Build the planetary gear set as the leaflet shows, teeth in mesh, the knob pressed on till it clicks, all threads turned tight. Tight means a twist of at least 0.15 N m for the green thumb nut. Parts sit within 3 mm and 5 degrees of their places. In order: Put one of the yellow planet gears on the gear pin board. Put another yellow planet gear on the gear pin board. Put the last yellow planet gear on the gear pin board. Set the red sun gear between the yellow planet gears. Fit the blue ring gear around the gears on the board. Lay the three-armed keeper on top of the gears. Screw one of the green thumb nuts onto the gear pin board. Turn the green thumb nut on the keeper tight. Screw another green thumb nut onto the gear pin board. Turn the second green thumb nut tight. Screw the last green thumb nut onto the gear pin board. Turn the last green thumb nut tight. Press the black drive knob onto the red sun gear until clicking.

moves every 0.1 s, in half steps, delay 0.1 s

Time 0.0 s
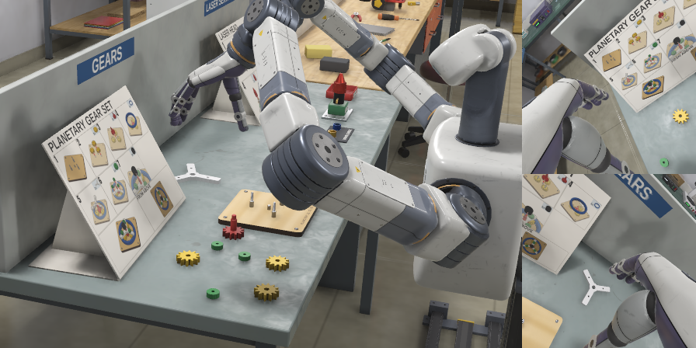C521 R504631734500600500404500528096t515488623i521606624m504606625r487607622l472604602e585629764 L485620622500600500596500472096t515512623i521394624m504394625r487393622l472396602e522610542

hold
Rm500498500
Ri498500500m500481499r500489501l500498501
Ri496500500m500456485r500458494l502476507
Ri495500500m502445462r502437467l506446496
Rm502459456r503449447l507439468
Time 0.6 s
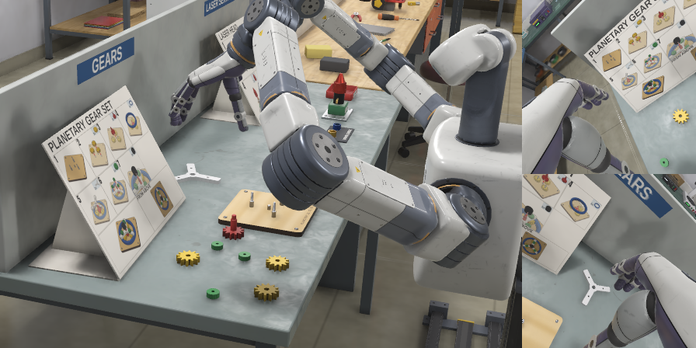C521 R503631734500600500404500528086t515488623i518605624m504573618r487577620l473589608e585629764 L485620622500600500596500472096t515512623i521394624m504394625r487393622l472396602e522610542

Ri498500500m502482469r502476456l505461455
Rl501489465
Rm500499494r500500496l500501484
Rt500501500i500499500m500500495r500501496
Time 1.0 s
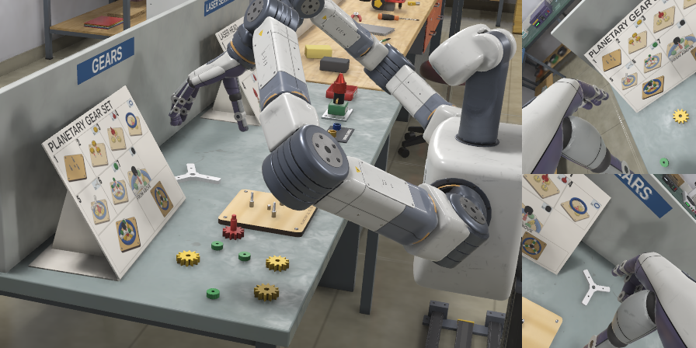C521 R504631734500600500404500528071t515488623i516605624m506544579r490539570l478539564e585629764 L485620622500600500596500472096t515512623i521394624m504394625r487393622l472396602e522610542

R502506486500498500500t500511501i500489501r500501496l501500497 L503500488
R507516463t500514501i500488501 L510500469
R513530431500494500500t500515501i500485501 L519500442
R520540403500492500500t500513500i500486500 L526500419
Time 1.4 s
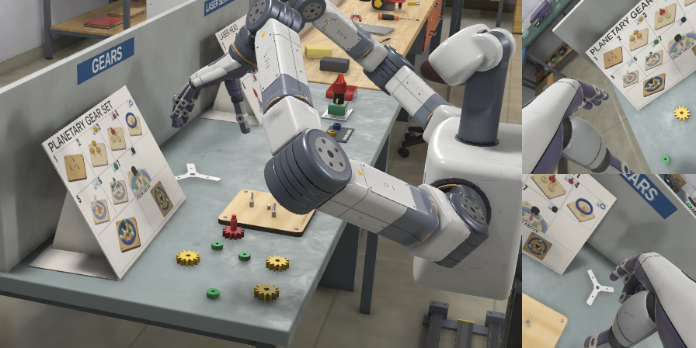C521 R504633729500600500404500527054t515499624i516594625m506544574r490540566l479539560e585629764 L486620618500600500596500472096t515512623i521394624m504394625r487393622l472396602e523611540

R524548385500490500500t500503500i500497500l500500499 L531500404
R525552379500490500500t500514500i500487500m500500498r500500498l500500498 L535498390
R526554377500490500500t500505500i500496500m501500500r500501500l500500499 L538500380e560540418
R526554377498488499500m500500501 L540500375
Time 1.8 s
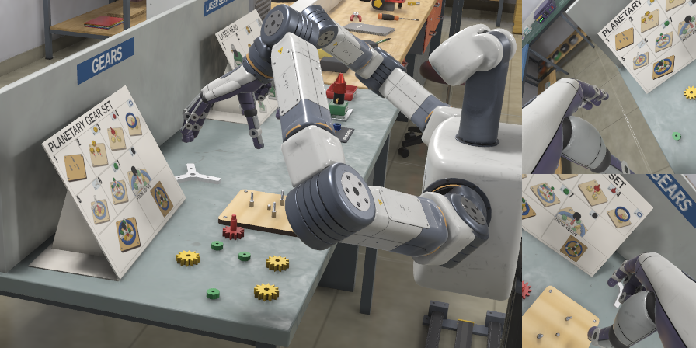C521 R509644706499600500402499520036t515512625i515581626m506544573r490540565l479539559e580631762 L492620598500600500596500472096t515512623i521394624m504394625r487393622l472396602e530617525

R526552377499488497500t500508499i500492499m500500501r500501500 L542500371
R523552378499490497500t500499500i500501500r500499500l500500501 L542500371
R523554378500490500500 L538500374
R525554379500490500500 L538500379
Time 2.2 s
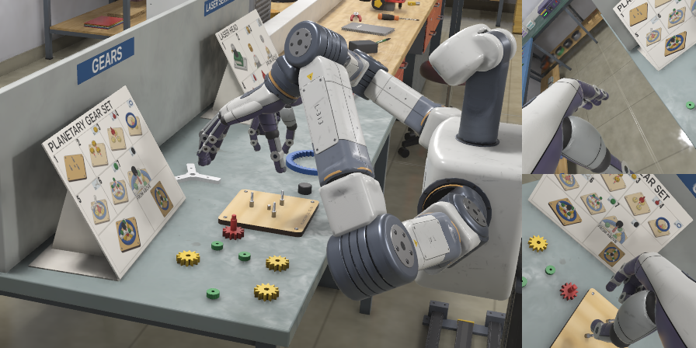C521 R514655680500600500401500513029t515516624i515577625m506544574r490540566l478539559e568631754 L501620571500600500596501472096t515512623i521394624m504394625r487393622l472396602e544628510

R525556383498490499500t500498500 L536500389
R524562385498490499500r500501500 L533498400
R518562407500490500500 L523498425
R511552441500494500500 L513500455e525512490
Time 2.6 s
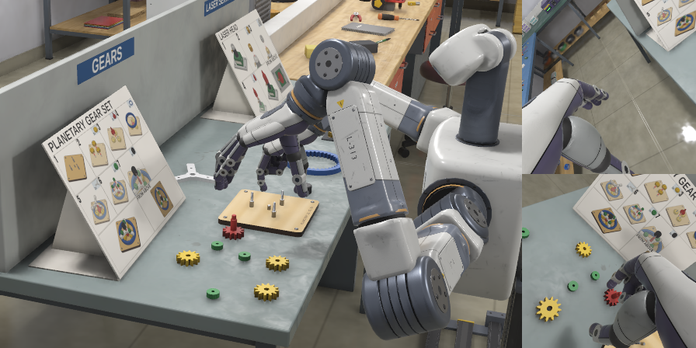C521 R520667656500600500400500505034t515513624i516580625m506544574r490540566l478539560e552631739 L508620549500600501596500472096t515512623i521394624m504394625r487393622l472396602e555638502

R507544468 L508500475e521504493
R507540477498498499500 L508498484e518504495
R508542475 L508500484
R503548479500498500500 L504500487
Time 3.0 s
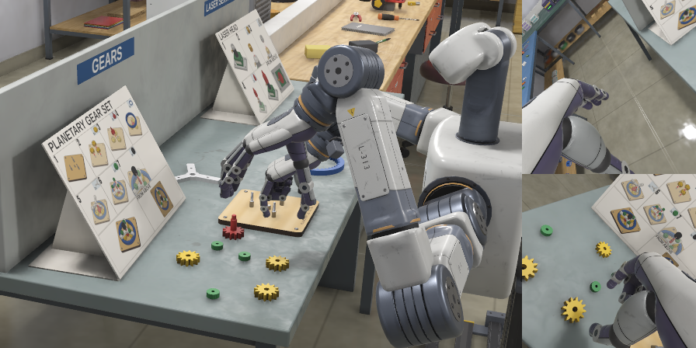C521 R521675649500600500400500503034t515513624i516580625m506544574r490540566l478539560e546635731 L510620543500600500596500472096t515512623i521394624m504394625r487393622l472396602e559640500

R501550489
R501536498
hold
L500500500
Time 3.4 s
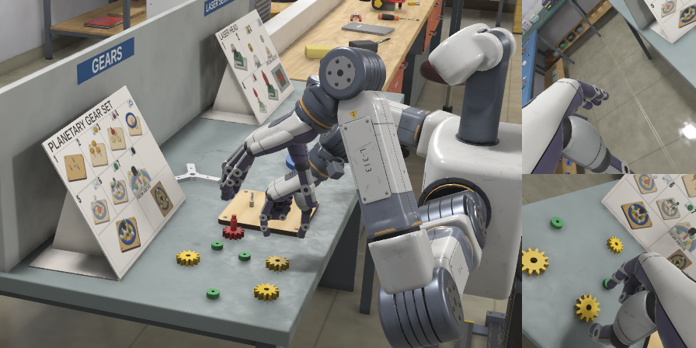C521 R521685646500600500400500502034t515513624i516580625m506544574r490540566l478539560e544639729 L510620542500600500596500472096t515512623i521394624m504394625r487393622l472396602e560641500

hold
R498500499
R497506501500498500500
R492520503500494500500
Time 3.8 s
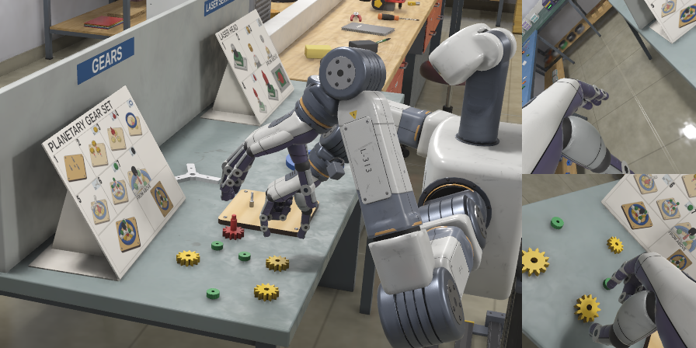C521 R521684646500600500400500502034t515513624i516580625m506544574r490540566l478539560e544640729 L510620541500600500596500472096t515512623i521394624m504394625r487393622l472396602e560641500

R491534505500494500500
R491542505500496500500
R494544504
R497546501
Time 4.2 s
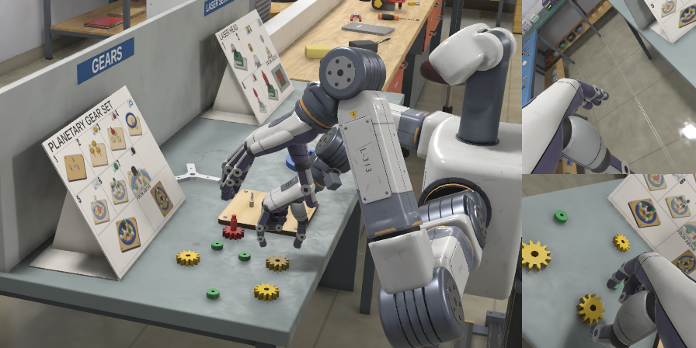C521 R520690647500600500400500499034t515513624i516580625m506544574r490540566l478539560e545643731 L510620542500600500596500472096t515512623i521394624m504394625r487393622l472396602e560641500

R500542500
R500536500
R500528500
R500514500
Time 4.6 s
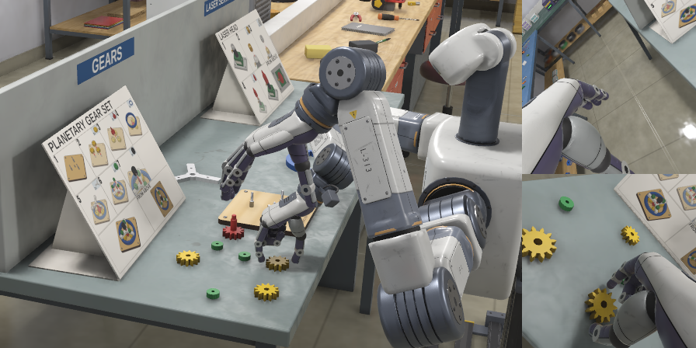C521 R519700647500600500400500499034t515513624i516580625m506544574r490540566l478539560e545648731 L510620542500600500596500472096t515512623i521394624m504394625r487393622l472396602e560641500

R500504500500498500500
hold
hold
Rt500505500i500495500
R497500501499502502500
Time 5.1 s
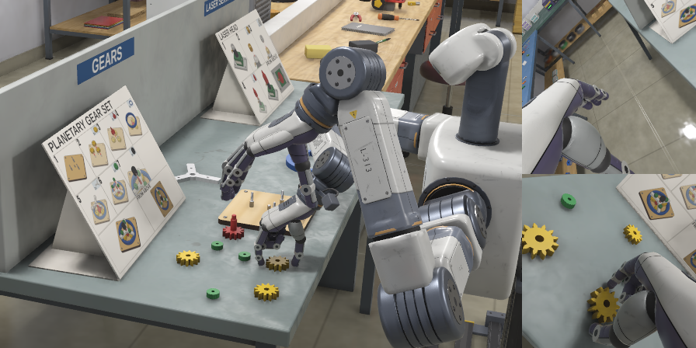C521 R519701647500600500400500498034t515513624i516580625m506544574r490540566l478539560e545649731 L510620542500600500596500472096t515512623i521394624m504394625r487393622l472396602e560641500

R497502501t500505500
Rt500504500i500495500
R497500501t500504500
Rt500504500i500495500
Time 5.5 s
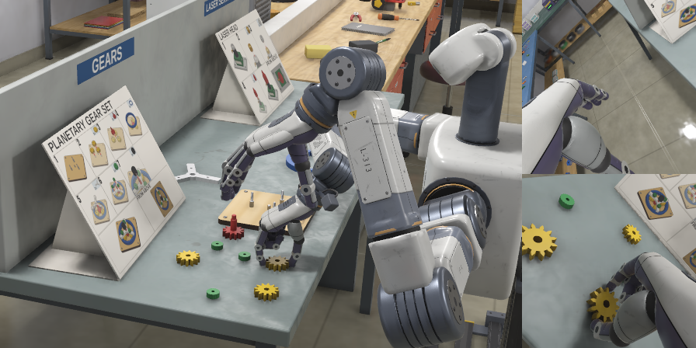C521 R519701647499600500400499499027t515517624i516576625m506544574r490540566l478539560e545650731 L510620542500600500596500472096t515512623i521394624m504394625r487393622l472396602e560641500

hold
R500496500t501511498i501488498m500500498r500500498l501500498
R499478502t501519495i502481495m500500497r500500497
R499458506t501521495i502480494m500500497l501500497
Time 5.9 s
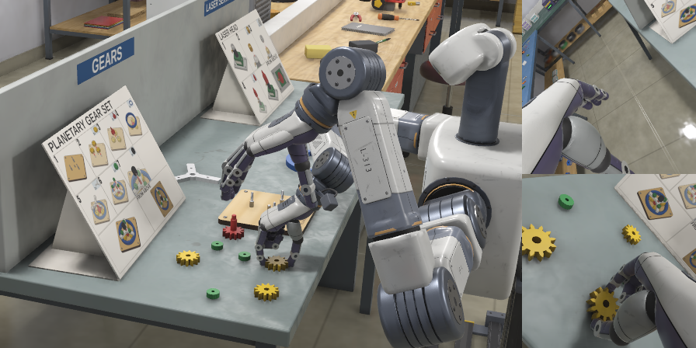C521 R519701647499600500400499498025t515519625i515573626m506544574r490540566l478539560e545649732 L510620542500600500596500472096t515512623i521394624m504394625r487393622l472396602e560641500

R501444525500504500500t501522495i502478494m500500497r500500497
R500436547500508500500m500500497r500500497l501500497
R500446573500512500500m500500497
R499460595501514498500m500500497r500500497l500501498
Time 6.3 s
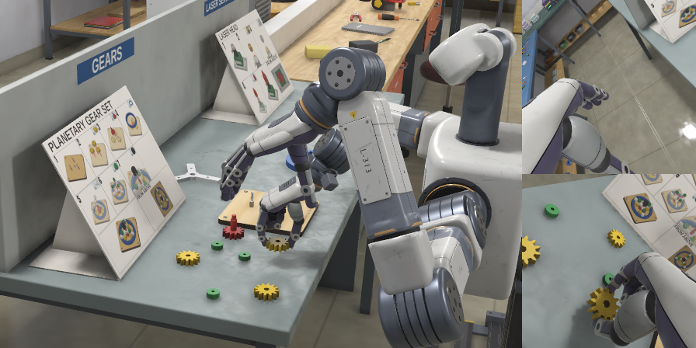C521 R519690652499600500400499501021t515521624i515570625m506544570r490540562l479539556e548643736 L510620541500600500596500472096t515512623i521394624m504394625r487393622l472396602e560641500

R498478606501516498500m500500497l500500498
R498488606500516500500
R499496608500518500500m500500497r500501497l500501498
R499500608500518500500
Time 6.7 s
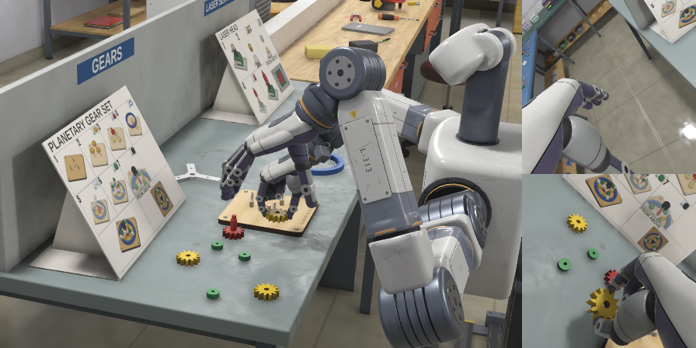C521 R518684673499600500401499512020t515522624i515570625m506544566r490540559l479539553e562641752 L510620542500600500596500472096t515512623i521394624m504394625r487393622l472396602e560641500

R498502606500516500500
R499502599500514500500m500501498r500501499l500501499
R498508577500512500500
R500512551502510501500
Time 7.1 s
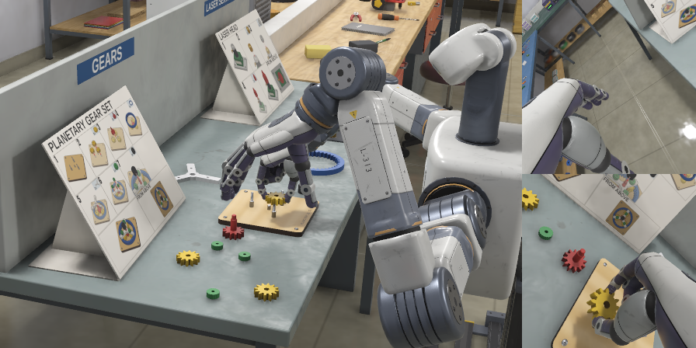C521 R518685692499600499403500522020t515522624i515570625m506544564r490541557l479541552e580644764 L510620542500600500596500472096t515512623i521394624m504394625r487393622l472396602e560641500

R499510524r499501499
R499504506
hold
R500500500
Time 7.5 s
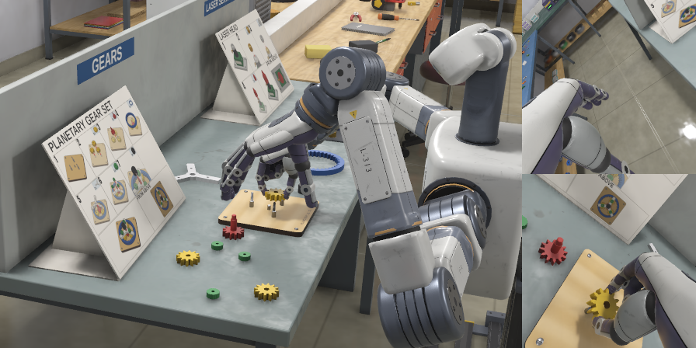C521 R518686701499600500404499528020t515522624i515569625m506545562r490542556l478541551e585645767 L510620542500600500596500472096t515512623i521394624m504394625r487393622l472396602e560641500

hold
R500506500499500497500
R497514501
R496524500
R497528501
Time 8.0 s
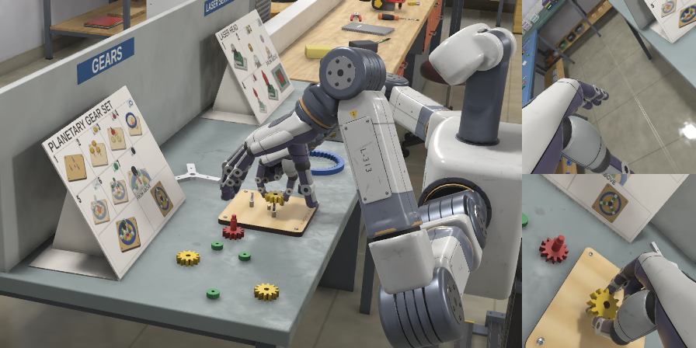C521 R518688701500600500404500528020t515522624i515569625m506545562r490542556l478541551e585646766 L510620542500600500596500472096t515512623i521394624m504394625r487393622l472396602e560641500

R500530500500502500500
R500530500t500521494r500501500
R500530500
R500528500
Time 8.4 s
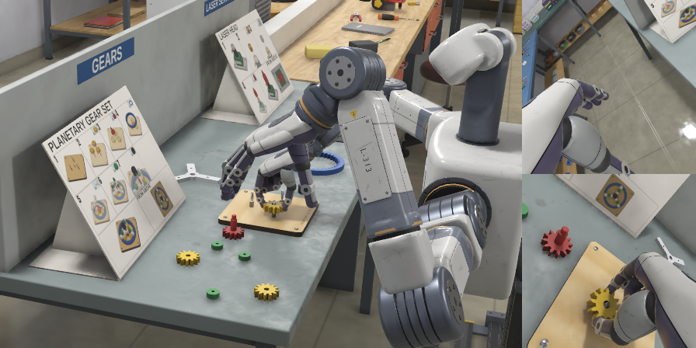C521 R518695702500600500404500528021t515522624i514570625m506545562r490543556l478541551e585648766 L510620542500600500596500472096t515512623i521394624m504394625r487393622l472396602e560641500

R500524500
hold
hold
R500500500
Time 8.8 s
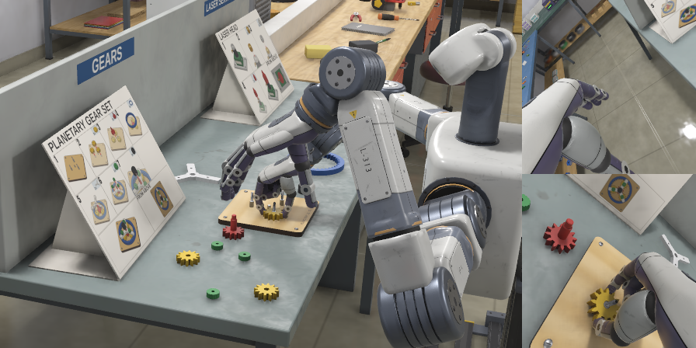C521 R518698701500600500404501528021t514521624i514570625m506545562r490543556l478541551e585651766 L510620542500600500596500472096t515512623i521394624m504394625r487393622l472396602e560641500

hold
Rt501517496i503485496
Rt500506499i501495499
R500498500t500499500i500501500
Rt500497500i499503500
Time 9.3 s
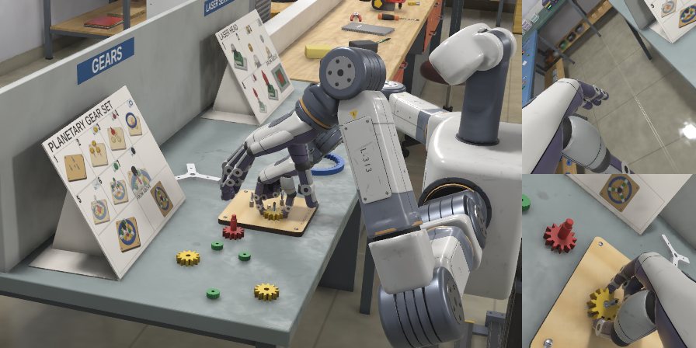C521 R518698701500600500404500528023t514520624i515571625m506545562r490543556l478541551e585651766 L510620542500600500596500472096t515512623i521394624m504394625r487393622l472396602e560641500

R500494500t500496500i499504500
R496478498t501495500i500507500m500499505r500498503l500499501
R491460491m500499506r500497504l501498505
R475450470t501499500i501503500m500501507r500498506l500499504
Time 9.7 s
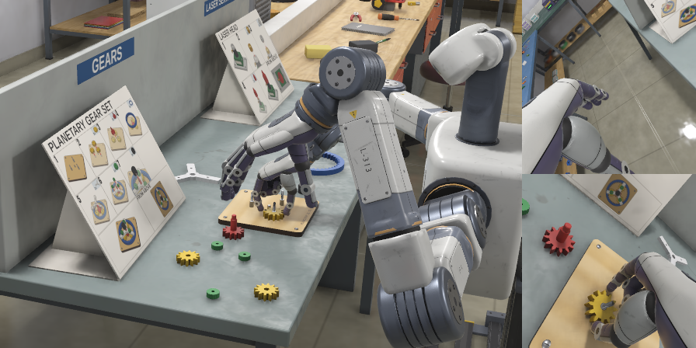C521 R518696701500600500404500528029t514516624i514576625m506544563r490542557l478541551e585650766 L510620542500600500596500472096t515512623i521394624m504394625r487393622l472396602e560641500

R454452444m500500506l500499503
R433466419m500500505l500500502
R420480404t500501500m500499504r500500502
R413490394r500500502l501500502e392482410
